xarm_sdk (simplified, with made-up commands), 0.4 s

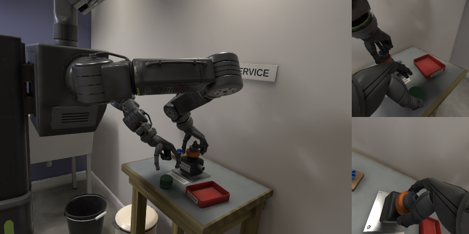R 496 -116 99, -2 2 -100, 92 -39 -2, 63, tips 13 2 104, 20 77 105, 6 77 105, -8 34 55, -17 33 50. L 348 -150 78, -11 -49 -87, -98 21 0, 62, tips 13 -2 104, 20 -76 106, 5 -77 105, -8 -34 56, -18 -33 50. Camera -112 -748 421, 61 76 -21, 79 -61 9
right.set_servo_cartesian([495.9, -116.5, 98.7, -178.7, -0.6, 66.8])
right.set_gripper_position(661)
right.move_thumb(13.0, 1.6, 104.3)
right.move_index(19.8, 76.9, 105.4)
right.move_middle(5.7, 76.9, 105.4)
right.move_ring(-8.4, 33.8, 55.4)
right.move_little(-17.5, 32.9, 50.0)
left.set_servo_cartesian([347.9, -150.0, 78.5, 179.9, -30.1, -102.1])
left.set_gripper_position(649)
left.move_thumb(12.5, -2.3, 104.3)
left.move_index(19.9, -76.4, 105.6)
left.move_middle(5.1, -76.5, 105.3)
left.move_ring(-8.2, -33.8, 55.7)
left.move_little(-17.7, -32.8, 50.0)

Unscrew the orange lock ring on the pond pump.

right.set_servo_cartesian([496.1, -115.9, 101.5, -179.8, 0.0, 30.5])
right.set_gripper_position(658)
right.move_thumb(12.9, 1.3, 104.3)
right.move_index(19.9, 77.4, 105.4)
right.move_middle(5.7, 76.7, 105.3)
right.move_ring(-8.5, 33.8, 55.4)
right.move_little(-17.6, 32.9, 50.4)
left.set_servo_cartesian([347.7, -148.6, 79.0, 179.9, -30.2, -102.2])
left.set_gripper_position(653)
left.move_thumb(12.5, -2.0, 105.0)
left.move_index(19.9, -76.2, 105.6)
left.move_middle(5.1, -76.5, 105.4)
left.move_little(-17.6, -32.8, 50.1)
